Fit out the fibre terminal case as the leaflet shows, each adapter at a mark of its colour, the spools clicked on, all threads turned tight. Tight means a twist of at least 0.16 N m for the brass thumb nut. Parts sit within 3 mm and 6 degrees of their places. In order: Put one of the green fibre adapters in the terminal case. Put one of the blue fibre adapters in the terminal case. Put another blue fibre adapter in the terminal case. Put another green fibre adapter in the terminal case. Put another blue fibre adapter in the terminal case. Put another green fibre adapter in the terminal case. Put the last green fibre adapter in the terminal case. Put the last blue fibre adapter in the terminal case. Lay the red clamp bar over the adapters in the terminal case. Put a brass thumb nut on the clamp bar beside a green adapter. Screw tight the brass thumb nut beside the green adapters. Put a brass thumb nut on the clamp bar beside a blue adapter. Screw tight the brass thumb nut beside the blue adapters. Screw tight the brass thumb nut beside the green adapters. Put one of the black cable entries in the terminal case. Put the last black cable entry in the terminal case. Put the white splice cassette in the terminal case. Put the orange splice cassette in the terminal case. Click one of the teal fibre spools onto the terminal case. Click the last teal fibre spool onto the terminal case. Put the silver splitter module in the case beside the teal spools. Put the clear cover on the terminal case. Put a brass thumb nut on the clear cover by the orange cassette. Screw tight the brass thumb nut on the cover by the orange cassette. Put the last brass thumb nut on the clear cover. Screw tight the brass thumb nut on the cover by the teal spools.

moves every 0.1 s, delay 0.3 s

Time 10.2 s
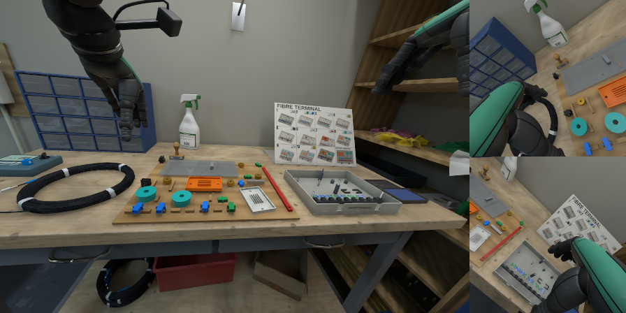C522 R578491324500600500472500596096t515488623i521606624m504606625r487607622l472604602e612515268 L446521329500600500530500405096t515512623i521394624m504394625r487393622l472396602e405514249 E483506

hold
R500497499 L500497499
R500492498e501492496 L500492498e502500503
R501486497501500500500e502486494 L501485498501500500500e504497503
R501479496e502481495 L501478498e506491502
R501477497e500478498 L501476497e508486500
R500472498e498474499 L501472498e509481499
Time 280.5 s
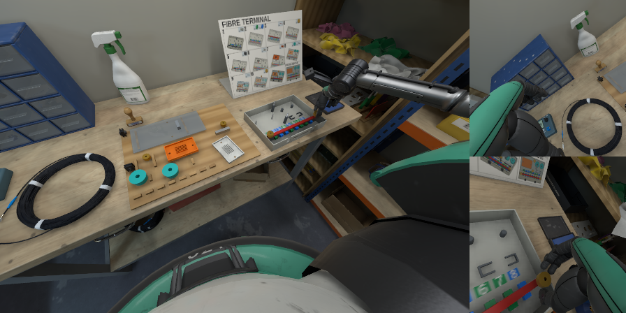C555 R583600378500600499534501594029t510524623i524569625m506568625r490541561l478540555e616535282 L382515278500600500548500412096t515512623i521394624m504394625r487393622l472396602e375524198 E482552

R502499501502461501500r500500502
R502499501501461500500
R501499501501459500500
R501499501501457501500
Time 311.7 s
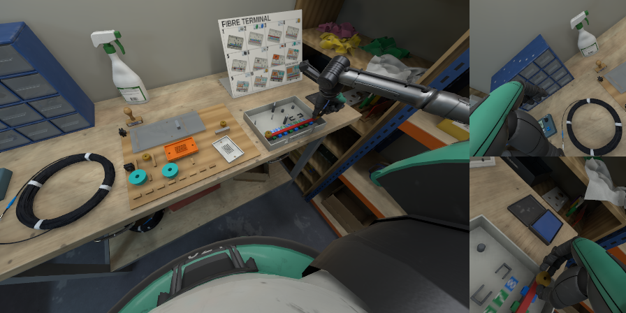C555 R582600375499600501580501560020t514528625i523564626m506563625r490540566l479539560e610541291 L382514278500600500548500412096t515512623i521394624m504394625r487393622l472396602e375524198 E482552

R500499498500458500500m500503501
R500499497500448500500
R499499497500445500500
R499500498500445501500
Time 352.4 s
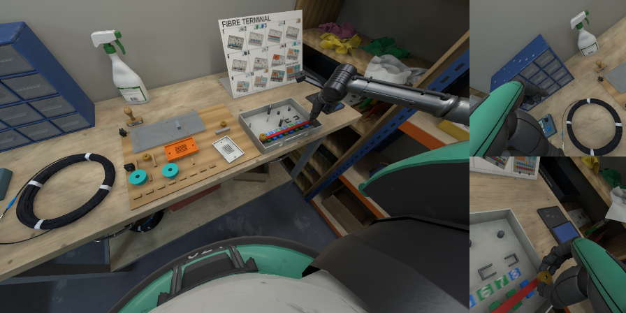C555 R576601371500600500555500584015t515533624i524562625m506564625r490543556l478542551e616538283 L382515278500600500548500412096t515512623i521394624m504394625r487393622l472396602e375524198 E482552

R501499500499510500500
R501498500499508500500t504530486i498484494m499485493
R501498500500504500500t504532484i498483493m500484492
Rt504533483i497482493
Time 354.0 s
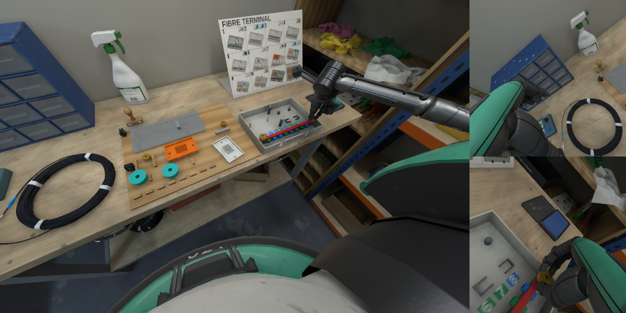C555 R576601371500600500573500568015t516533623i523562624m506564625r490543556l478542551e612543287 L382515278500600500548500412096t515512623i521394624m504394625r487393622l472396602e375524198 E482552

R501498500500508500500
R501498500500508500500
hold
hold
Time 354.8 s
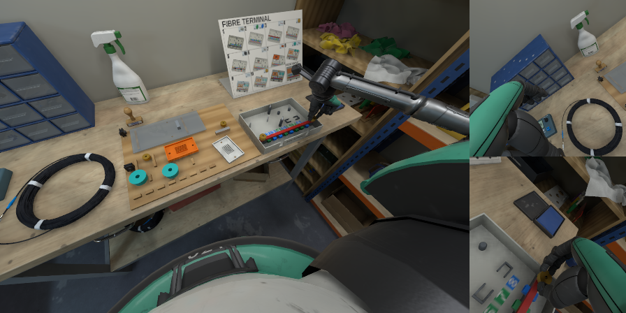C555 R576600371500600500580500559015t515533624i523562624m506564625r490543556l478542551e611545289 L382515278500600500548500412096t515512623i521394624m504394625r487393622l472396602e375524198 E482552

Ri498486495
hold
R501498500500501500500
R501498500500506500500
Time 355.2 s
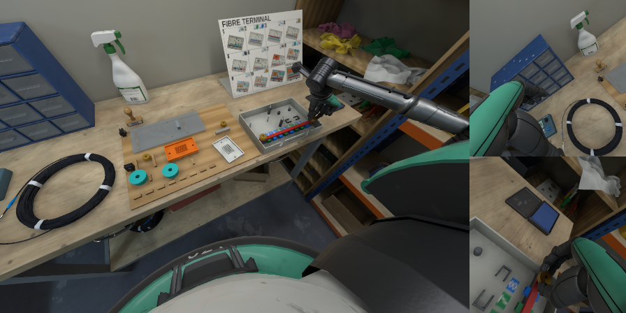C555 R576600371500600500586500551015t515533624i523562624m506564625r490543556l478542551e609546291 L382515278500600500548500412096t515512623i521394624m504394625r487393622l472396602e375524198 E482552

R501498500500510500500
R501498500500508500500
hold
hold
R502498500500506500500
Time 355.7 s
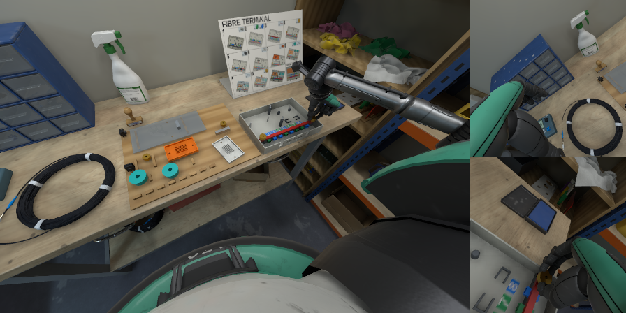C555 R576600371500600500589500546015t514533624i524562624m506564625r490543556l478542551e607548292 L382515278500600500548500412096t515512623i521394624m504394625r487393622l472396602e375524198 E482552

R502498500500511500500t505528487i498487495m499486494
R502498500500509499500
hold
R501498499501501500500
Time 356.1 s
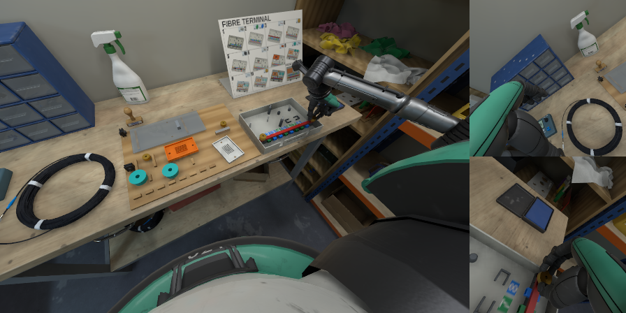C555 R576600371500600500591500541015t514533624i524562624m506564625r490543556l478542551e606548293 L382515278500600500548500412096t515512623i521394624m504394625r487393622l472396602e375524198 E482552

Rt507530486i497487495m500486493
hold
R502498500500501500500
R502498500500506500500
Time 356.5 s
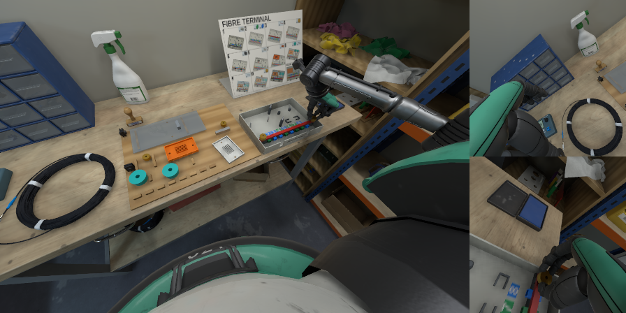C555 R577601371500600500595500532015t513533623i524561624m506564625r490543556l478542551e605550294 L382515278500600500548500412096t515512623i521394624m504394625r487393622l472396602e375524198 E482552

R502497500500511500500t506531486i497486495
R502497500500509500500
hold
hold
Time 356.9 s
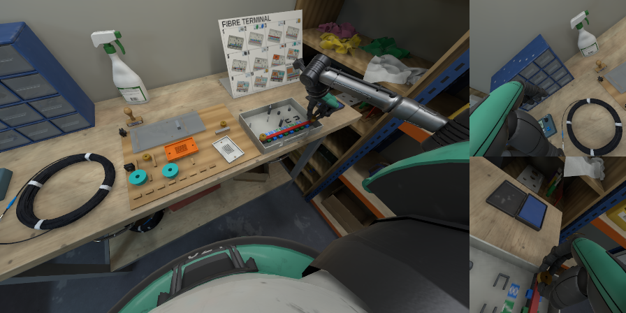C555 R577601371500600500596500529015t514533623i524561624m506564625r490543556l478542551e604550295 L382515278500600500548500412096t515512623i521394624m504394625r487393622l472396602e375524198 E482552

R501497500500506499500
R501497500500511499500
R501497500500509500500t508530486
hold
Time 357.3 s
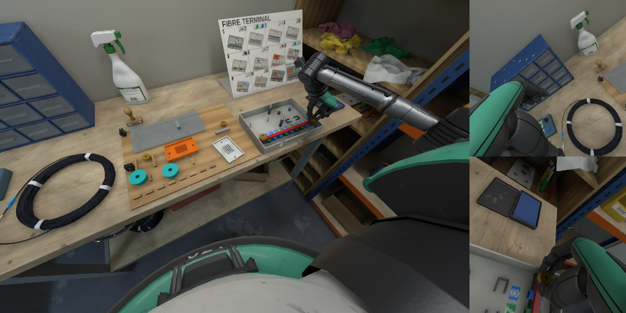C555 R577601371500600500598500521015t513533623i524561624m506564625r490543556l478542551e603551296 L382515278500600500548500412096t515512623i521394624m504394625r487393622l472396602e375524198 E482552

hold
Rt510530486i497487495
Rt508524491i498490496m500488495
Rt502508498i499497499m500496499
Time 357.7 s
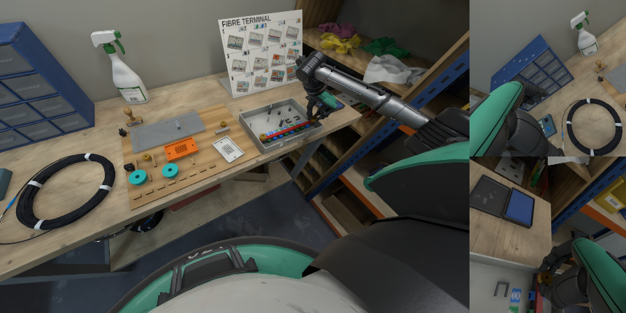C555 R577601371500600499599500511015t512533623i524561624m506565625r490543556l478542551e600552297 L382515278500600500548500412096t515512623i521394624m504394625r487393622l472396602e375524198 E482552

Rt499500500i500501500m500501500
Rt499499500m500501500
Rt500499500i500502500m500502500
Rt500499499i500502500m500502500
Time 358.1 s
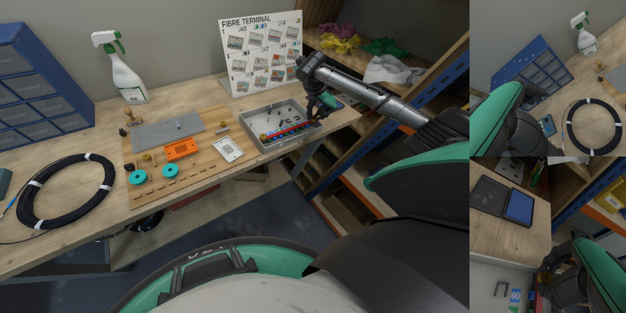C555 R577600371500600499599500511016t513532624i524561625m506565625r490543556l478542551e600552298 L382515278500600500548500412096t515512623i521394624m504394625r487393622l472396602e375524198 E482552

R500500500t501494499i500506500m500506500r500499501l500499501
Rt502492500i500508500r500500503
Rt502494501i500506501m500503500r500499505l501498505
Rt502497501r500497505l501499504
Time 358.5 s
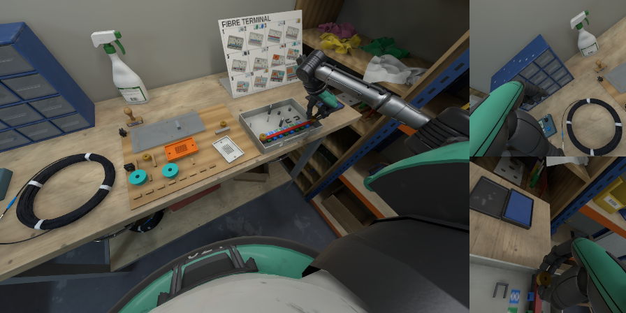C555 R577600371500600500599500511021t512529624i524564625m506567625r490543556l478542551e600552298 L382515278500600500548500412096t515512623i521394624m504394625r487393622l472396602e375524198 E482552

Rm500499500r500498506l501499506
Rr500500503l500499504
R500499499500496500500r500501503l500499504
R499499499500479500500r500500502l500500502e516488488
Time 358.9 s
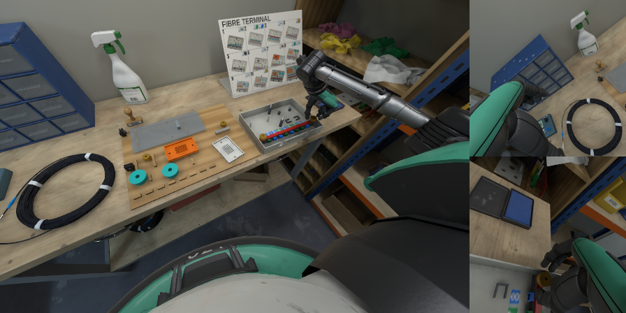C555 R577600371500600500599500511034t514522624i524571626m506572625r490542560l479540555e600552298 L382515278500600500548500412096t515512623i521394624m504394625r487393622l472396602e375524198 E482552

R499499499500461500500
R500500498500451501500
R500500497500449501500r500499501
R499500497501449501500
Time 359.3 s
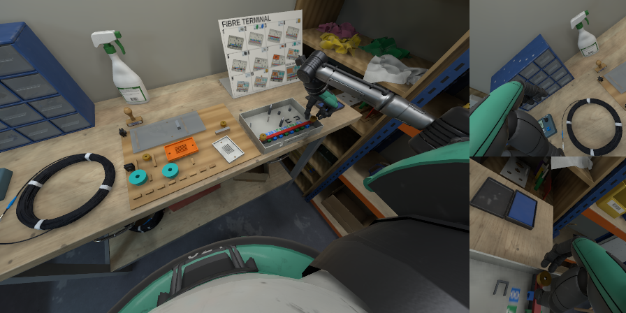C555 R577600371500600500597500523034t515522624i524571626m506571625r490541565l478539559e603550296 L382515278500600500548500412096t515512623i521394624m504394625r487393622l472396602e375524198 E482552

R499500498501449501500
R499500498500448501500
R500500499500449501500
R501499499501454502500
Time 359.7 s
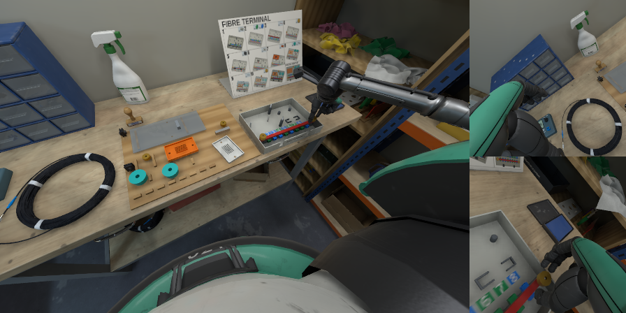C555 R577600371501600500559500580034t515522624i524571626m506571625r490540566l478539560e615539284 L382515278500600500548500412096t515512623i521394624m504394625r487393622l472396602e375524198 E482552

R502499500502460502500
R502499501502463501500
R502500501501463501500
R501499501501463501500
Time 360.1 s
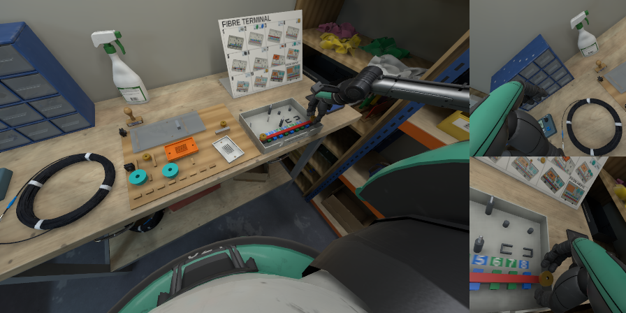C555 R576601370501600499492502600034t515522624i524571626m506571625r490540566l478539560e620528275 L382515278500600500548500412096t515512623i521394624m504394625r487393622l472396602e375524198 E482552

R500499501501472501500
R500499501501485501500
hold
R500499500
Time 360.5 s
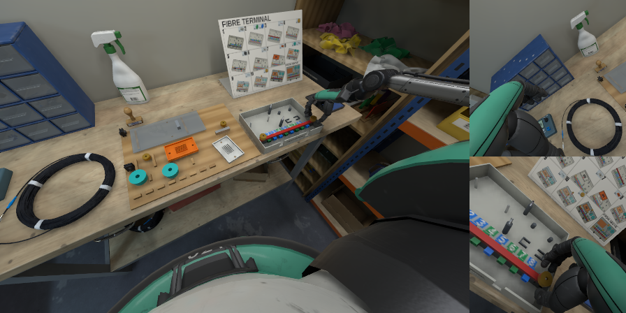C555 R577601370501600500442501582034t515522624i524571626m506571625r490540566l478539560e620529275 L382515278500600500548500412096t515512623i521394624m504394625r487393622l472396602e375524198 E482552

hold
hold
hold
R501501500
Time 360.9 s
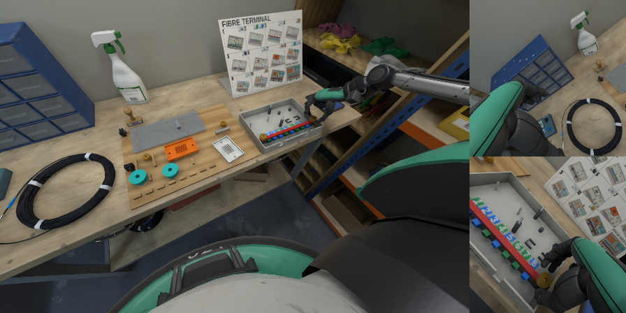C555 R577600370500600500432499573034t515522624i524571626m506571625r490540566l478539560e619530277 L382515278500600500548500412096t515512623i521394624m504394625r487393622l472396602e375524198 E482552

hold
R500501500
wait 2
R501500499i500499500
R502500499t500503500i500496500m500497500
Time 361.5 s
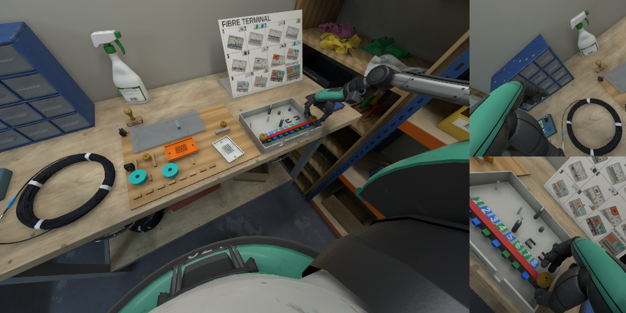C555 R577601370500600500432499573034t515522624i524571626m506571625r490540566l478539560e619530277 L382515278500600500548500412096t515512623i521394624m504394625r487393622l472396602e375524198 E482552

Rt500508500i500490500m500492500
Rt500512500m500489500
Ri500493500m500495500
Rt500504500i500498500m500500499
Rt501513496i498491497m500493497r500500499l501500499
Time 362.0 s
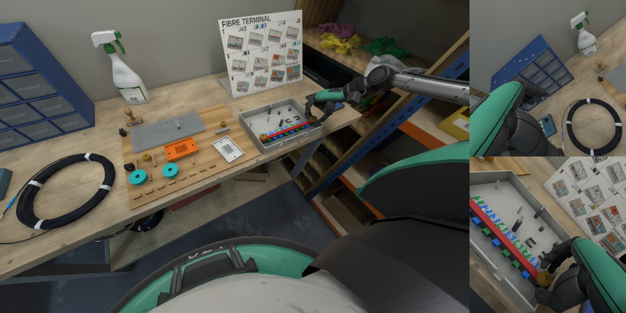C555 R577601370500600500432499573027t515525624i524567626m506568625r490540566l478539560e619530276 L382515278500600500548500412096t515512623i521394624m504394625r487393622l472396602e375524198 E482552

Rt503526489i497485494m499486493r500500497l501500497
Rt503524490m499486494
R501499500t502519493i498488496m499489496r500500497
Rt501520493m500489496r500500497l500500498
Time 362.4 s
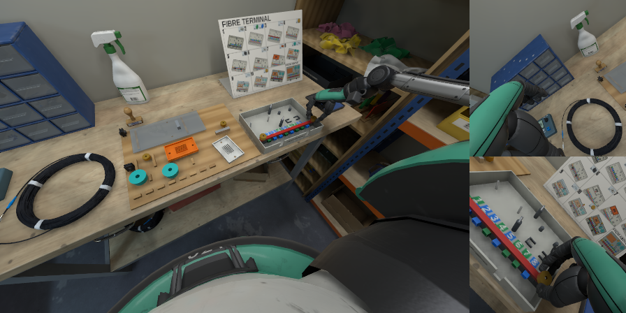C555 R577601370500600500432499573017t515531625i524562626m506564625r490540566l479539559e619530276 L382515278500600500548500412096t515512623i521394624m504394625r487393622l472396602e375524198 E482552

R501499500500501499500t501521492i498488496r500500497l500500498
R501499500500505500500t502524491i498486495m500487495r500500497l500500498
R500499500500510500500t502526489i498485494m500486494r500500497l501501498
R500499499500513500500t501523491i498487495m500488495l501501498
R500499499500513500500t501519493i498490496m499489495r500501497l500501498
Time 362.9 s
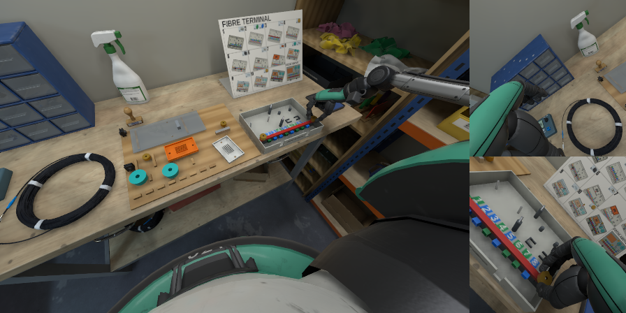C555 R577601370500600500432500573016t516531624i524561626m506563625r490540562l479540556e619530276 L382515278500600500548500412096t515512623i521394624m504394625r487393622l472396602e375524198 E482552

R500499499499513500500l500500498
R500499500499513500500t503518494i498491497l500501498
R500499500500514500500t505520493r499501499l500501499
R500499500500514500500t507523491i497490496m500486494
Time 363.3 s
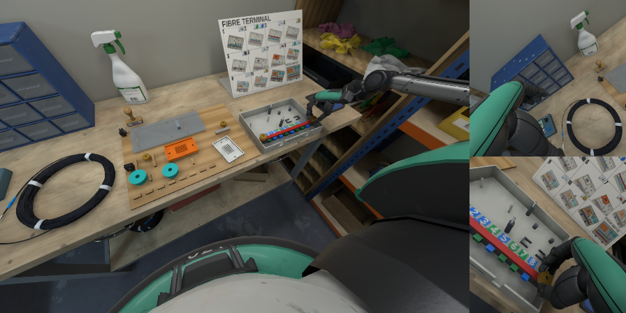C555 R577601370500600500445499584015t513532624i525560625m507564625r491540558l479541553e620528275 L382515278500600500548500412096t515512623i521394624m504394625r487393622l472396602e375524198 E482552

R500499500500513500500t507526490i497489496m499484493r499502499
R500499500500513500500t508527489i497488496
R501499500500514500500m499483493
R501499500499513500500
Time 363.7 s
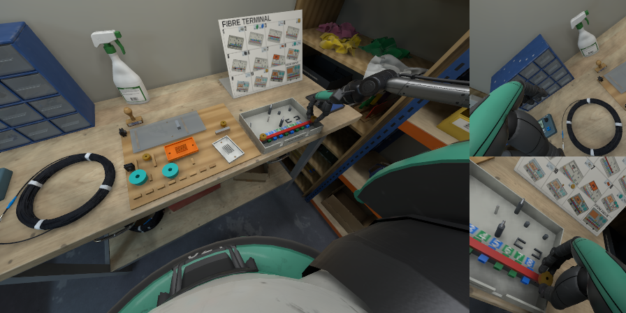C555 R577601370500600500463500593014t512532623i524559625m506564625r490541557l479542551e620527274 L382515278500600500548500412096t515512623i521394624m504394625r487393622l472396602e375524198 E482552

R501499500499508500500
Rt509525490i498490496
R501499499500501500500
Rt509523491i498492496m498484493
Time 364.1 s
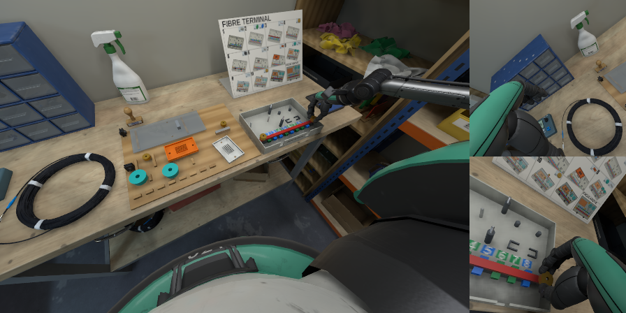C555 R577601370500600500480500598014t511532623i523558625m507564626r490542556l478542551e620527274 L382515278500600500548500412096t515512623i521394624m504394625r487393622l472396602e375524198 E482552

Rt509522492i498492497m497485493
R501499499500501499500t509521492i499493497
R501499500500504499500t509522492i499492497
R501499500499508500500
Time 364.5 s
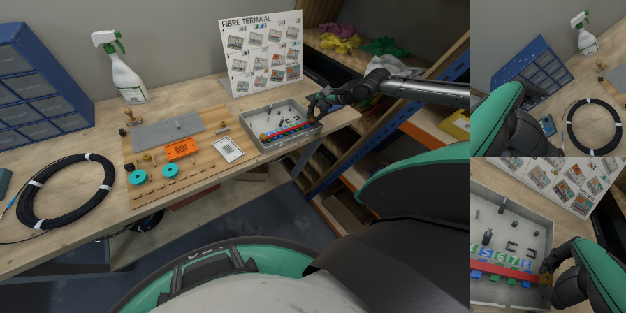C555 R577601370499600500483500599014t512532623i523558625m508564626r490542556l478542551e620527274 L382515278500600500548500412096t515512623i521394624m504394625r487393622l472396602e375524198 E482552

R501499500499510500500t508524490i498491496m500484493
R501499499500510500500
R501499499500507500500
Rt508526489i498490496m499483492
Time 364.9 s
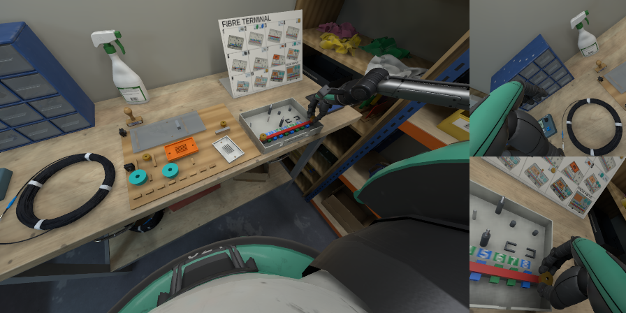C555 R577601370500600500488500599014t514532624i524558625m505564625r490542556l478542551e620527275 L382515278500600500548500412096t515512623i521394624m504394625r487393622l472396602e375524198 E482552

Rm499482492
Rt508527489
R501499499500501500500
R501499499500505500500
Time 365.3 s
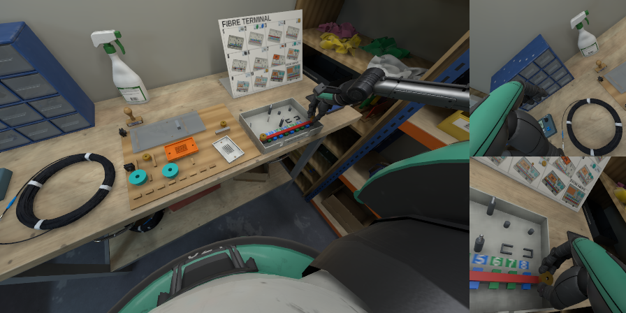C555 R577601370500600500497500600014t514532623i524558624m507565625r490542556l478542551e620528275 L382515278500600500548500412096t515512623i521394624m504394625r487393622l472396602e375524198 E482552

R501499500499510500500
R501499500499513500500t508526490
R501499500500512500500
R501499499500508500500
Rt508525490i497492497
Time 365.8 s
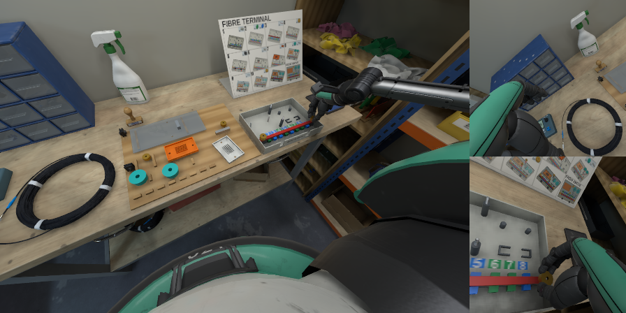C555 R577601370500600500506500600014t514532623i524558624m507565626r490542556l478542551e620529275 L382515278500600500548500412096t515512623i521394624m504394625r487393622l472396602e375524198 E482552

hold
hold
R501499499500504500500
R501499499500507500500t509524491
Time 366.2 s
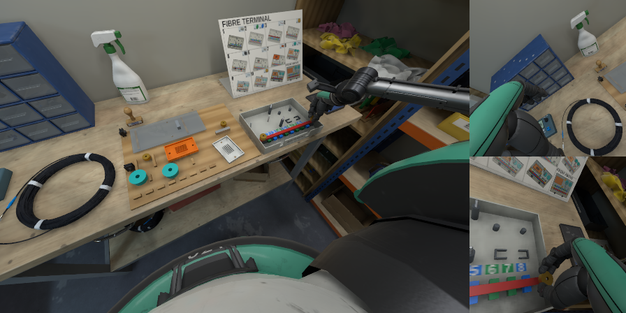C555 R577601370500600500515500599014t514532624i524558625m508565626r490542556l478542551e619530276 L382515278500600500548500412096t515512623i521394624m504394625r487393622l472396602e375524198 E482552

R501499499499508500500
R502499499499508499500
R502499499500506499500
R501500499500503500500
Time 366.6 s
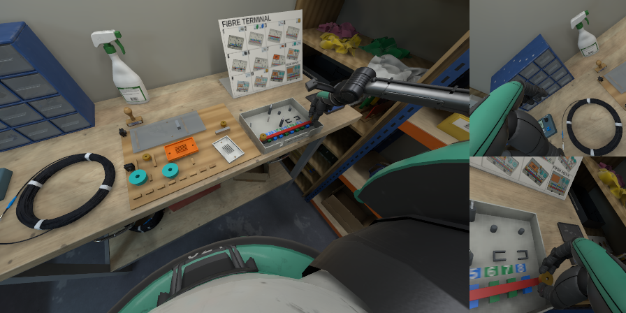C555 R577601370499600501520499598014t513532624i523558625m508565626r490542556l478542551e619531277 L382515278500600500548500412096t515512623i521394624m504394625r487393622l472396602e375524198 E482552

Ri499493498
hold
Rt508519493i499495498m498486494
Rt501506498i499499499m499495498
R502499499t492495501i500502500m501501500
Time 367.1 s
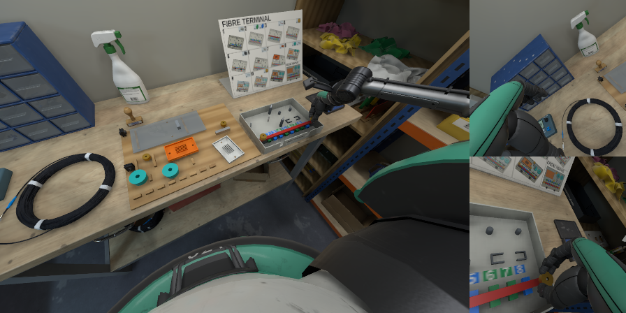C555 R577601370500600501526499597014t514532624i523558625m508565626r490542556l478542551e619532278 L382515278500600500548500412096t515512623i521394624m504394625r487393622l472396602e375524198 E482552

Rt492494501i500503500m501502500
Rt493495500i500503500m501503500
Rt496496500i500504500m500503500
Rt497494500i500508501m500506500r500499501l500499501
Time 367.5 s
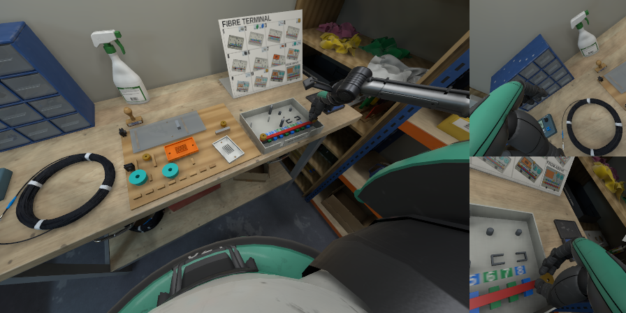C555 R577601370500600501526499596010t521535623i523557624m507564625r490542556l478542551e619532278 L382515278500600500548500412096t515512623i521394624m504394625r487393622l472396602e375524198 E482552

Rt499493500i500512501m499505500r500497503l500498504
Ri501510501m499503500r500498506l500499503
Rt501498500i501505500l501499505
Rm499500500l501499504
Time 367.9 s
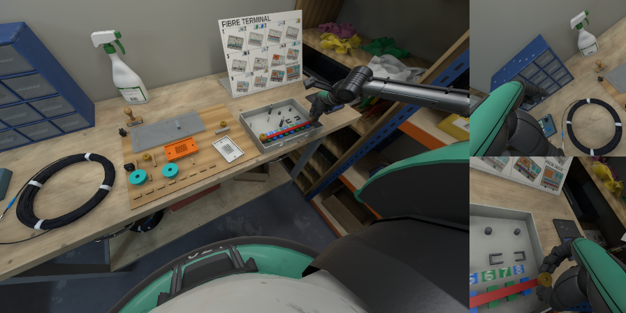C555 R577600371500600500527500596023t514527624i523562624m508568626r490542556l478541551e619532278 L382515278500600500548500412096t515512623i521394624m504394625r487393622l472396602e375524198 E482552

R500500499i500499500r500500502l501499504
R501499499500497500500r500500502l500500502
R501499499500485500500r500500502l500500502
R501500499500473500500r500500502
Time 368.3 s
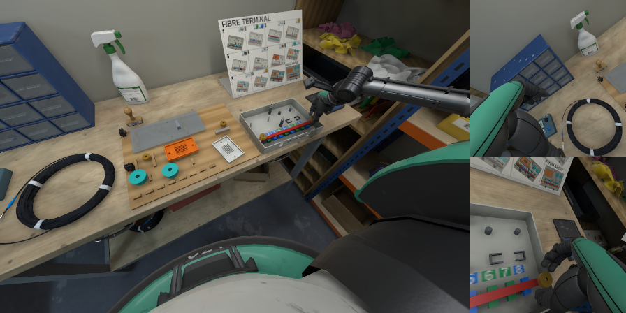C555 R577600370500600500527500596034t514522624i524572625m507571625r490540562l478540556e619532278 L382515278500600500548500412096t515512623i521394624m504394625r487393622l472396602e375524198 E482552

R501500499500467500500r500500502
R501500499500468501500
R501500500501479501500
hold
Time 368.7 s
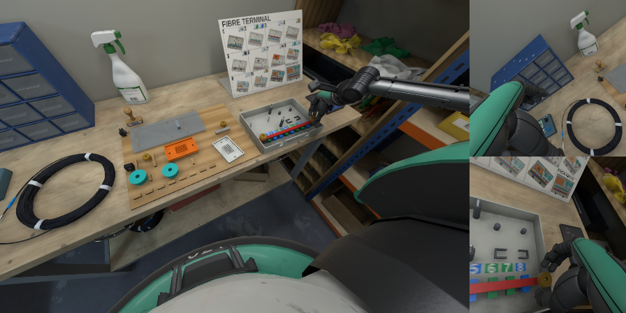C555 R577600370500600500507500600034t514522624i524571625m506571625r490540565l478539559e620529276 L382515278500600500548500412096t515512623i521394624m504394625r487393622l472396602e375524198 E482552

hold
R500499500500500500500
hold
hold
